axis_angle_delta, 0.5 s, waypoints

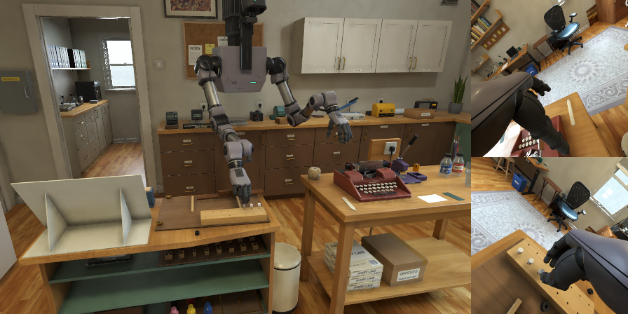R 621 -215 937, 0 0 -100, 100 0 0, 18, tips 15 31 124, 22 64 126, 5 64 126, -11 40 66, -27 38 59. L 488 350 1125, 0 0 -100, -100 0 0, 96, tips 15 12 123, 26 -105 124, 5 -106 125, -16 -106 122, -40 -102 103. Base. Camera 1654 -631 1478, -90 33 -30, 35 94 -1

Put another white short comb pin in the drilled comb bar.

right position: 0.0 0.0 -2.3; rotation: 0.33 -0.51 -0.79 0.2; gripper: 0.7; thumb: 0.0 0.5 0.0; index: -0.1 -0.6 0.0; middle: 0.0 -0.5 0.0; ring: 0.0 0.0 0.0; little: 0.0 0.0 -0.1
base: 0.0 0.0 0.0
